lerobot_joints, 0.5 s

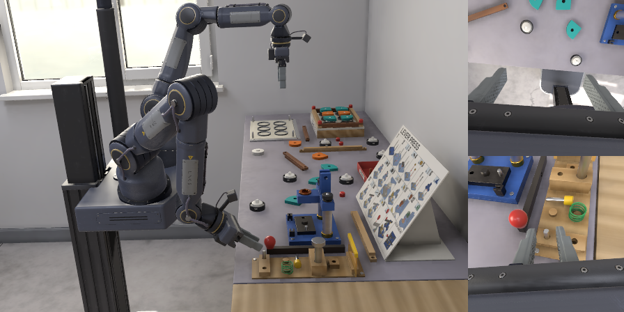R joints 32 44 -17 136 -49 -58 -15, 390 -300 71, 76 20 -62, 25 -97 0, 28. L joints -12 23 0 70 -20 91 12, 496 218 411, 0 0 -100, 0 -100 0, 110. Torso joints 578. Base. Camera 406 -1514 772, -5 94 -34, 100 3 -5
{"right_j1.pos": 32.4, "right_j2.pos": 44.2, "right_j3.pos": -16.7, "right_j4.pos": 136.2, "right_j5.pos": -49.1, "right_j6.pos": -57.5, "right_j7.pos": -14.8, "right_grip.pos": 25, "left_j1.pos": -11.7, "left_j2.pos": 23.0, "left_j3.pos": -0.3, "left_j4.pos": 70.3, "left_j5.pos": -19.5, "left_j6.pos": 90.9, "left_j7.pos": 11.9, "left_grip.pos": 100, "t1.pos": 577.9, "forward.pos": 0.0, "left.pos": 0.0, "turn_left.pos": 0.0}

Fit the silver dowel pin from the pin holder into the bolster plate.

{"right_j1.pos": 31.0, "right_j2.pos": 49.6, "right_j3.pos": -15.0, "right_j4.pos": 132.1, "right_j5.pos": -44.9, "right_j6.pos": -57.8, "right_j7.pos": -15.7, "right_grip.pos": 25, "left_j1.pos": -11.7, "left_j2.pos": 22.9, "left_j3.pos": -0.3, "left_j4.pos": 70.3, "left_j5.pos": -19.5, "left_j6.pos": 90.9, "left_j7.pos": 11.9, "left_grip.pos": 100, "t1.pos": 578.0, "forward.pos": 0.1, "left.pos": 0.0, "turn_left.pos": 0.0}
